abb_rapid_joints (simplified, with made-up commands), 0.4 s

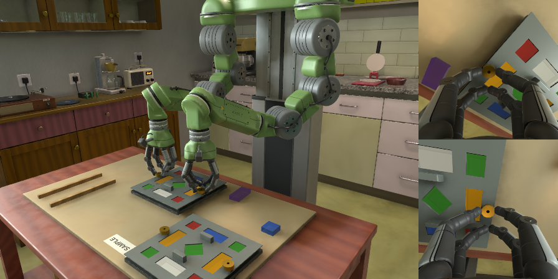R joints -7 -34 91 46 47 -130 135, 451 -150 50, 0 0 -100, 16 -99 0, 21, tips 19 -18 147, 18 19 148, -18 7 143, -18 -7 143. L joints -23 -11 56 69 63 -151 -145, 454 36 48, 1 0 -100, 63 -78 0, 21, tips 18 19 146, 18 -18 147, -18 -7 142, -18 7 142. Torso joints 655. Base. Camera 1101 660 480, -71 -64 -30, -66 75 -3
T_ROB_R: MoveAbsJ [-7.4,-34.0,91.3,46.2,47.0,-130.1,135.2], v10, fine, tool0;
T_ROB_R: g_MoveTo 20.8;
T_ROB_R: Set_thumb [18.6,-18.2,146.6];
T_ROB_R: Set_index [18.4,18.6,147.5];
T_ROB_R: Set_middle [-18.4,7.2,143.4];
T_ROB_R: Set_ring [-18.4,-6.7,143.5];
T_ROB_L: MoveAbsJ [-23.4,-11.2,56.2,69.5,62.9,-151.4,-144.6], v10, fine, tool0;
T_ROB_L: g_MoveTo 21.1;
T_ROB_L: Set_thumb [17.8,19.0,146.2];
T_ROB_L: Set_index [18.4,-18.1,146.8];
T_ROB_L: Set_middle [-18.4,-7.3,141.8];
T_ROB_L: Set_ring [-18.4,6.6,141.9];
Set_torso [655.2];
Set_base [0.0,0.0,0.0];

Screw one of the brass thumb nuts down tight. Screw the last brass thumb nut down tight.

T_ROB_R: MoveAbsJ [-5.3,-27.9,82.1,53.4,52.2,-137.4,84.4], v100, fine, tool0;
T_ROB_R: g_MoveTo 34.0;
T_ROB_R: Set_thumb [18.6,-24.7,146.7];
T_ROB_R: Set_index [18.4,23.8,146.5];
T_ROB_R: Set_middle [-18.4,20.4,145.5];
T_ROB_R: Set_ring [-18.4,-20.8,145.6];
T_ROB_L: MoveAbsJ [-23.5,-11.8,65.2,57.2,55.8,-142.8,-98.1], v150, fine, tool0;
T_ROB_L: g_MoveTo 32.4;
T_ROB_L: Set_thumb [18.2,24.3,146.0];
T_ROB_L: Set_index [18.4,-23.5,146.3];
T_ROB_L: Set_middle [-18.4,-20.0,144.9];
T_ROB_L: Set_ring [-18.4,19.8,145.0];
Set_torso [653.5];
Set_base [0.1,0.2,0.0];
